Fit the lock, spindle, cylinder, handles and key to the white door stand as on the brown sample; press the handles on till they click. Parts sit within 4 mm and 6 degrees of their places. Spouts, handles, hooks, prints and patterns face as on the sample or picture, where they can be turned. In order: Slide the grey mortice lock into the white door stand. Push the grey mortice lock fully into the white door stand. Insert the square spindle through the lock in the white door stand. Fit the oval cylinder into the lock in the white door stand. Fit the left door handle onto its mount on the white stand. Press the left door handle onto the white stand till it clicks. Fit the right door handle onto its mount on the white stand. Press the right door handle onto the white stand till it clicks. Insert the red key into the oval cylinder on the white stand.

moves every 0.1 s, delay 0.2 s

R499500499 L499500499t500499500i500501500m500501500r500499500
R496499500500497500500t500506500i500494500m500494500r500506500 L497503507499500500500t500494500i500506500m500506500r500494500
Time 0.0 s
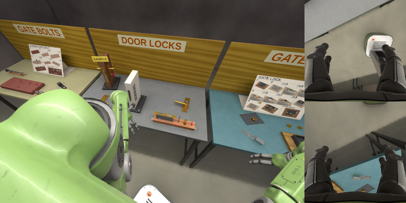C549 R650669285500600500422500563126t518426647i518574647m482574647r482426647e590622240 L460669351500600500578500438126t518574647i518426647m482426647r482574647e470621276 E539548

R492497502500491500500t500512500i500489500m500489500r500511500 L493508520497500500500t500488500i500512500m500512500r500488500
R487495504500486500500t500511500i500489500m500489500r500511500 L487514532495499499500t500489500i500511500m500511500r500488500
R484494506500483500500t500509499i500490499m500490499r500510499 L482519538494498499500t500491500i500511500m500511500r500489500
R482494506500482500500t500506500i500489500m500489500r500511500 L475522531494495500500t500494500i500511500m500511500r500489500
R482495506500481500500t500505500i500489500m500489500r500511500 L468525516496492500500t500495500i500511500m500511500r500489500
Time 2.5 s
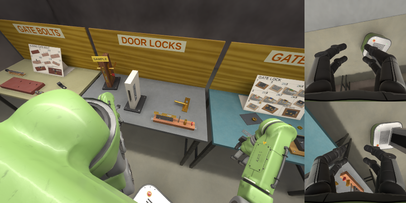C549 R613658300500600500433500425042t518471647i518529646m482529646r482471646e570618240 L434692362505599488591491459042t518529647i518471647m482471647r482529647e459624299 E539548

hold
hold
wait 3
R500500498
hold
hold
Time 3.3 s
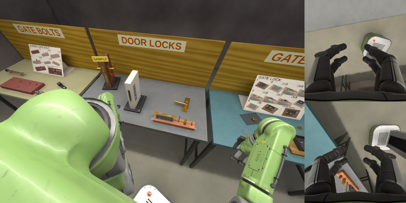C549 R611657300499600500438499422042t518471647i518529646m482529646r482471646e570617240 L434692362505599488591491459042t518529647i518471647m482471647r482529647e459624299 E539548

hold
B501503503
B503511511
B505522523
B507533535
B509542544
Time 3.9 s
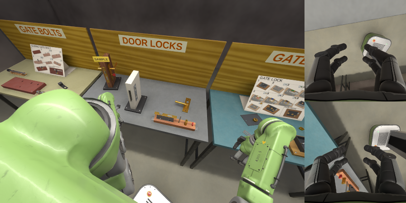C548 R611657300499600500438499422042t518471647i518529646m482529646r482471646e569617241 L434692363504599488591491459042t518529647i518471647m482471647r482529647e458624300 E539548

B510549551
R497500501 B510554556
B511557558
B511556558
B510554556
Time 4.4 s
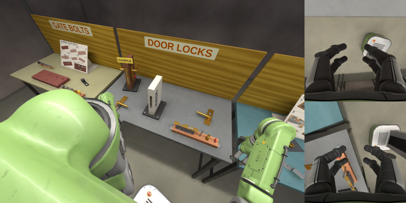C549 R611657300499600500438499422042t518471647i518529646m482529646r482471646e569617239 L434692362504599488591491459042t518529647i518471647m482471647r482529647e459624298 E539548

B509549552
B509542545
B507532535
L502498496 B505523524
B503512512
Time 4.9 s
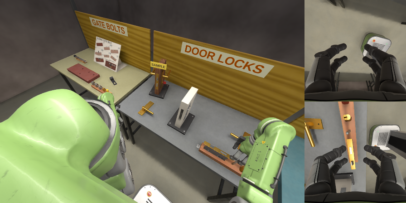C549 R611657300499600499438499422042t518471647i518529646m482529646r482471646e570617238 L435692362505599487590490459042t518529647i518471647m482471647r482529647e460624298 E539548

hold
hold
hold
hold
hold
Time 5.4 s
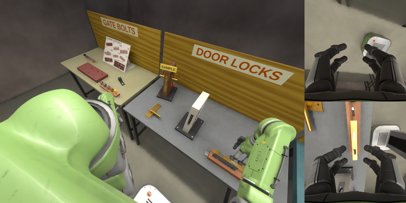C549 R611657300499600500437499422042t518471647i518529646m482529646r482471646e570617239 L434692362505599488591491459042t518529647i518471647m482471647r482529647e460624298 E539548

R499501500 L499502500
R500506499e500506500 L500506499e500506500
R501514498e500514500 L501513499e500514500
R500522498e500521500 L500521499e500520500
R500526499e500524500 L500526499e500523500
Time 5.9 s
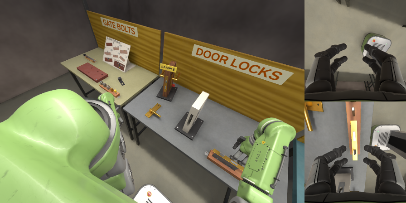C549 R611657300499600500438499422042t518471647i518529646m482529646r482471646e570617239 L435693362505599488591491459042t518529647i518471647m482471647r482529647e460624298 E539548

R499527500e500525500 L499527499e500524500
R499525500e500524500 L499525499e500524500
R500521499e500522500 L500521499e500523500
R500514498e500517500 L500514499e500519500
hold
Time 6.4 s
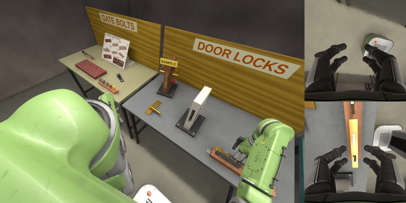C549 R611658300499600500438499422042t518471647i518529646m482529646r482471646e570617239 L434694362505599488590491458042t518529647i518471647m482471647r482529647e459624298 E539548

R500501499
hold
hold
hold
E496500
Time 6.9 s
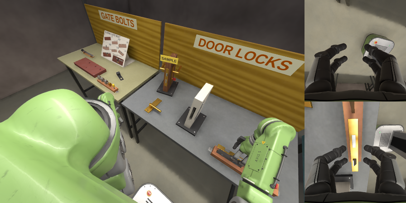C549 R611657300499600500437499422042t518471647i518529646m482529646r482471646e570617240 L434692362505599488591491459042t518529647i518471647m482471647r482529647e459624298 E539548

E477498
E445495
E411493
E386491
E378490
E389491
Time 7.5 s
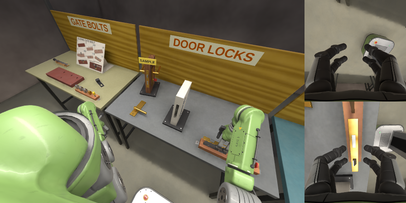C547 R591658324499600499458499409042t518471647i518529646m482529646r482471646e565617255 L405693342507599489598491481042t518529647i518471647m482471647r482529647e444625286 E525547

E418493
hold
hold
hold
hold
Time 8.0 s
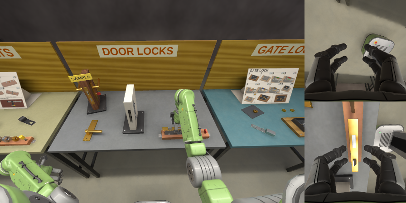C545 R538658354500600499504499400042t518471647i518529646m482529646r482471646e547618281 L364694285512599494596491528042t518529647i518471647m482471647r482529647e425626253 E498545

hold
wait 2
R498510500t500505500i500495500m500495500r500505500
R496519501
R497522501501500499500t500505500i500495500m500495500
R499520501t500505500i500495500m500495500r500505500
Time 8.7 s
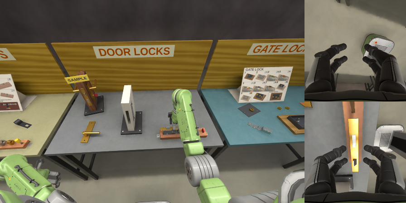C545 R536661354500600499505499400038t518473647i518527646m482527646r482473646e546621282 L363694283512599494595491529042t518529647i518471647m482471647r482529647e424626252 E497545

R500513499t500505500i500495500m500495500r500505500
Rt500505500i500495500m500495500
R501500499t500505500i500495500m500495500r500505500
Rt500505500i500495500m500495500r500504500
Rt500505500i500495500m500495500r500505500
